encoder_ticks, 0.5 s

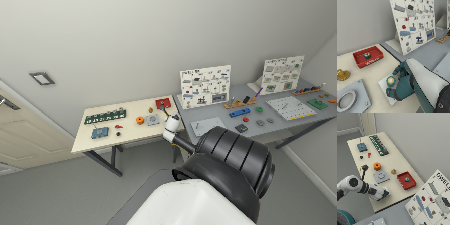R joints -14 23 103 -22 -65 117, 391 -447 30, 55 0 -84, 0 -100 0, 27, tips 15 17 124, 15 76 125, 6 44 74, -10 40 66, -21 39 60. Torso joints 444. Base. Head -47 49. Camera 43 -62 694, 44 -48 -76, -74 -68 0
1887,2310,3217,1796,1304,3383,27,15,17,124,15,76,125,6,44,74,-10,40,66,-21,39,60,444,0,0,2048,1509,2604

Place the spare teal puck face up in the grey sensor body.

1896,2302,3199,1789,1315,3382,27,15,17,124,15,76,125,6,44,75,-10,41,66,-21,39,60,444,0,0,2048,1510,2604
